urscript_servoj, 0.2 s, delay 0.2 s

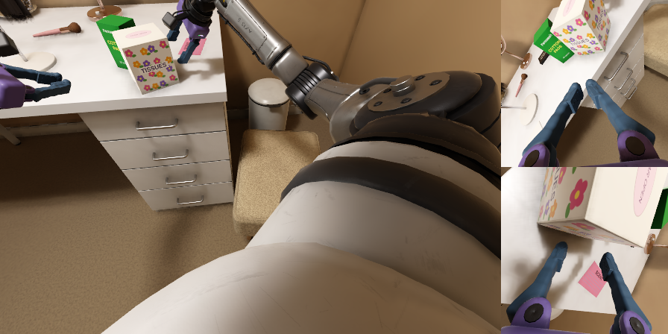R joints 48 44 -13 79 -124 82 -73, 654 -451 809, 62 19 -76, 78 -28 56, 56. L joints 74 -2 -58 53 -99 51 -54, 664 -145 844, 31 -79 -53, -92 -11 -38, 7. Torso joints 27. Camera 86 -59 1109, 37 -48 -79, -79 -61 0
servoj([0.8354, 0.7621, -0.2271, 1.3765, -2.1679, 1.4243, -1.2813]) # right
rq_move(112) # right
servoj([1.2963, -0.0297, -1.0138, 0.9291, -1.7211, 0.8944, -0.9498]) # left
rq_move(237) # left
set_torso([0.027])

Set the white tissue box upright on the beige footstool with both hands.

servoj([0.8669, 0.7241, -0.2605, 1.3470, -2.1544, 1.4139, -1.3216]) # right
servoj([1.3006, -0.0662, -1.0181, 0.8813, -1.7206, 0.8795, -0.9653]) # left
rq_move(233) # left
